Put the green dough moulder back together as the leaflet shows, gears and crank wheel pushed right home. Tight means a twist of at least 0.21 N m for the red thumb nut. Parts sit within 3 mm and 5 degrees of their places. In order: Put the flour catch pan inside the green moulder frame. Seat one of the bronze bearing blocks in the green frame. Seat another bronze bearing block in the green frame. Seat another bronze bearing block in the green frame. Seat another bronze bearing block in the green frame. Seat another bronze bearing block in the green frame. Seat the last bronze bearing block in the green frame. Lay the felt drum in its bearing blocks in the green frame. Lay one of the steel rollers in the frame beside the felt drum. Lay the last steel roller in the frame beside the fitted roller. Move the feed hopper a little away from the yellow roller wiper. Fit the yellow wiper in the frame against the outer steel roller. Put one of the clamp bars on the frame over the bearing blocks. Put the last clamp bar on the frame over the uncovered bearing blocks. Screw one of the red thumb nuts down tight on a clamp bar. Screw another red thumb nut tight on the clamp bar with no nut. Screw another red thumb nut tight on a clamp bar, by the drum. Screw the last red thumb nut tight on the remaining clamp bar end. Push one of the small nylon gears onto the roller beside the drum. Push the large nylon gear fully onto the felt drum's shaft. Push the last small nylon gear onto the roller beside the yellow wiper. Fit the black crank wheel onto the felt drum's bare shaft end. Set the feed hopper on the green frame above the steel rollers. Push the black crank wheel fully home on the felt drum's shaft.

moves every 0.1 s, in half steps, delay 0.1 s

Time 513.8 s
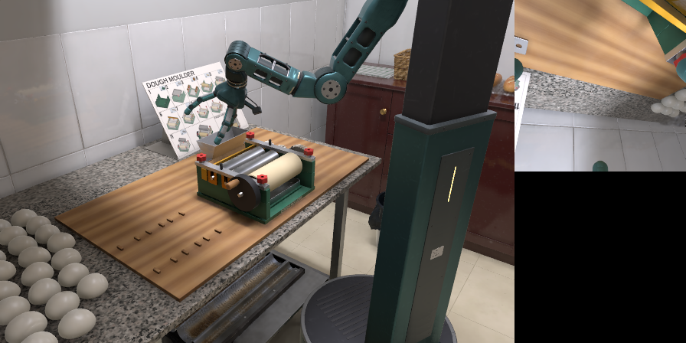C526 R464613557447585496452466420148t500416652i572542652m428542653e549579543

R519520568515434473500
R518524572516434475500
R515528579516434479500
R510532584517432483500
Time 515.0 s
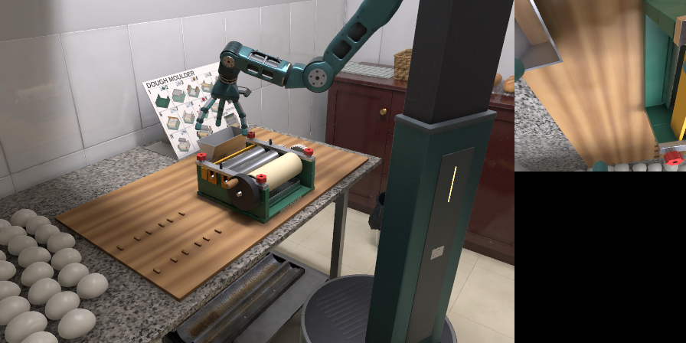C526 R468622577483597481516484403148t500417652i575544651m428542653e543575554

Rt500507500i496498502m506497500
Rt500512500i496498502m510494500
Rt500510500m509495499
Rt500507500m509495499
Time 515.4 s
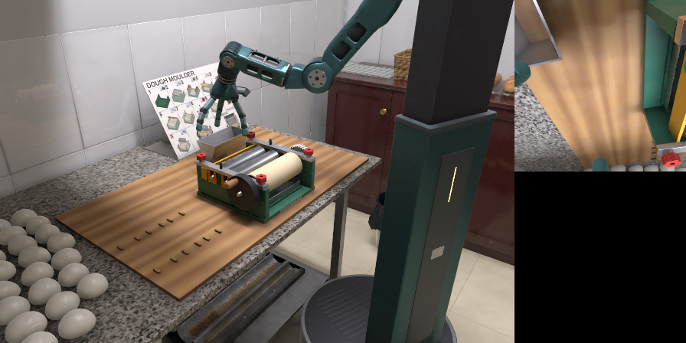C526 R468622577483596480518483403139t500427652i577544650m436537653e543575554

R499500504t500504500m510494500
Rt500503500m511494500
Rt500504500m511494500
Rt500504500m510494500
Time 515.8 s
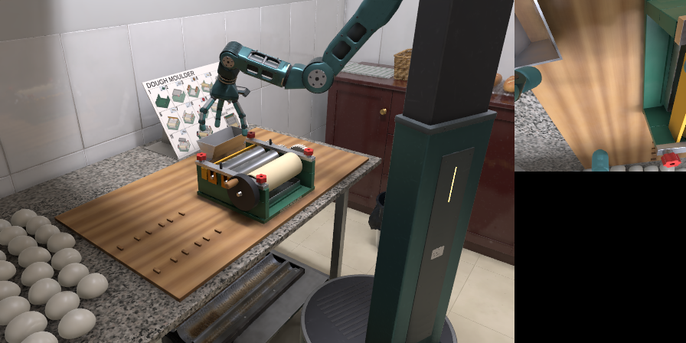C526 R468622577483597480518484403126t500433652i577544650m449530652e544575554

Rt500504500m511494500
Rt500504500m511494500
Rt500505500m510494500
Rt500505500m510494500
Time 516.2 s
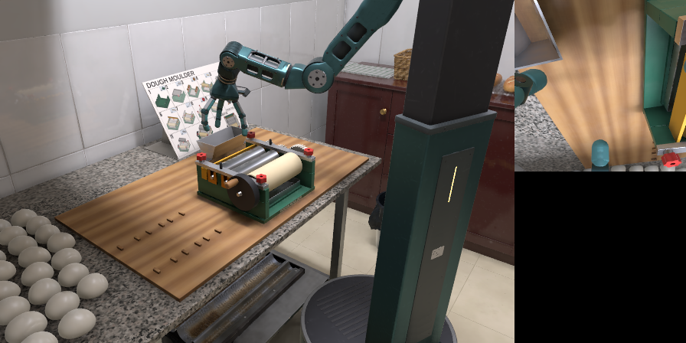C526 R468622577482597481518484403114t500438652i577544650m460523652e544575554

Rt500505500m510494500
Rt500505500m504497500
Rt500505500m504498500
Rt500505500
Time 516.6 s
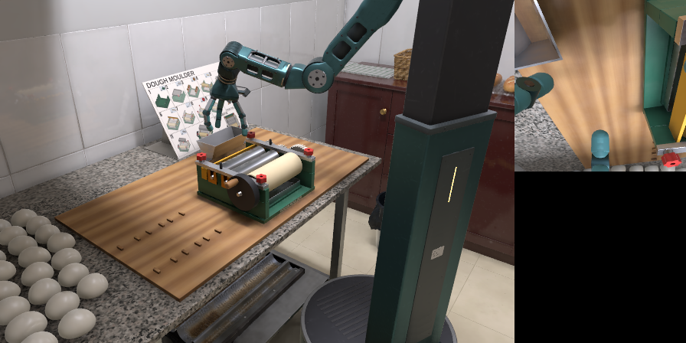C526 R468622577482597481518484403102t500445652i577544650m471517652e544575554

Rt500505500
Rt500505500
Rt500508500
Rt500511500
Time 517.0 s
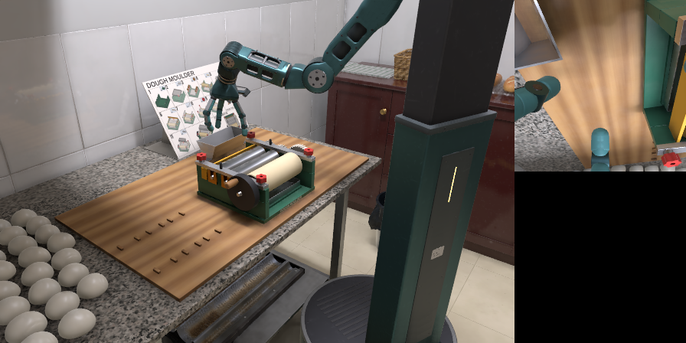C526 R468622577482597481518484403095t500452652i577544650m473516652e544575554

Rt500511500
Rt500511500
Rt500501499i489494505m506496498
Rt500506497i478487507m515491494
